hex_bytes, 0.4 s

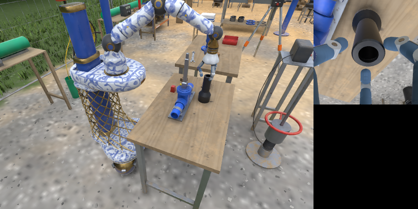R 304 542 928, 1 100 0, 93 -1 -38, 59, tips 0 -37 147, 32 18 147, -33 19 146. Base. Camera 1433, -1 64 77, 100 2 0

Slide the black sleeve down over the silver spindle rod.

8087FF99E800800800AE58008538007E17ED8018447DC801800800800
